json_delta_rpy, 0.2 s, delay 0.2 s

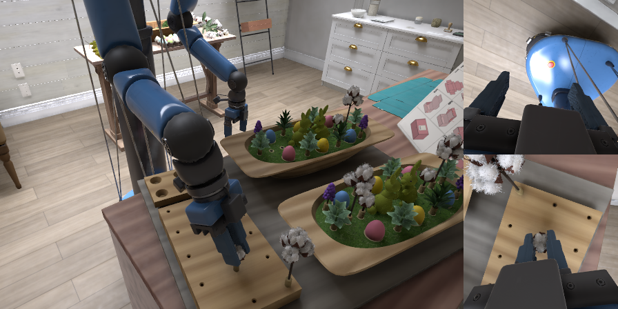R 632 -402 888, 42 2 -91, 4 -100 0, 21. L 198 220 682, 0 0 -100, 0 -100 0, 94. Base. Camera 826 -700 1339, -47 68 -57, 81 59 2

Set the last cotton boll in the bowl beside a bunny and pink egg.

{"right": {"position": {"x": -0.4, "y": 2.0, "z": 18.1}, "rotation": {"roll": 0.2, "pitch": 0.2, "yaw": 0.2}, "grip": 0.20}}
